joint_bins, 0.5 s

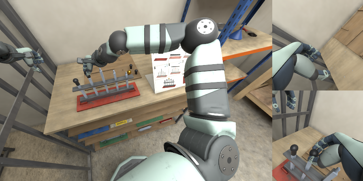R joints 129 30 64 103 40 6 -1, 576 -25 232, 11 52 -85, 99 -4 10, 19, tips 13 22 104, 18 53 105, 3 54 105, -10 48 102. L joints 144 5 10 74 0 -26 -10, 672 147 272, 14 -8 -99, -97 20 -15, 46, tips 13 -10 104, 18 -68 105, 3 -68 105, -11 -69 102. Torso joints 699. Base. Head -30 52. Camera 121 -38 575, 53 -31 -78, -50 -86 0

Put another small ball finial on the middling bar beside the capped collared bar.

126 128 127 129 126 130 128 56 127 117 130 128 135 130 128 131 129 128 128 128 128 128 128 127 128 128 128 144 128 128 128 128 128 128 128 128 128 128 128 128 128 128 128 128 128 128
